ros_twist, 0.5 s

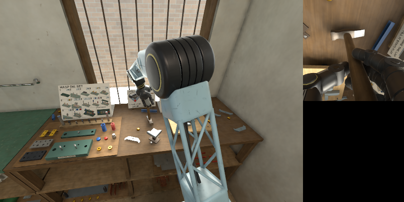R 736 54 197, 16 -30 -94, 99 6 15, 12, tips 0 -16 174, 30 6 177, 0 20 178, -30 -6 172. Base. Head -12 33. Camera 28 185 700, 82 -18 -55, -21 -98 0

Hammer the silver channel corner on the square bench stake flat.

twist: {linear: {x: 0.001, y: 0.000, z: 0.011}, angular: {x: 0.00, y: 0.00, z: 0.00}}
gripper: {position: 0.000}
thumb: {thumb_x: 0.000, thumb_y: 0.000, thumb_z: 0.000}
index: {index_x: 0.000, index_y: 0.000, index_z: 0.000}
middle: {middle_x: 0.000, middle_y: 0.000, middle_z: 0.000}
ring: {ring_x: 0.000, ring_y: -0.002, ring_z: 0.000}
cmd_vel: {linear: {x: 0.000, y: 0.000}, angular: {z: 0.000}}
head: {pan: 0.00, tilt: 0.00}
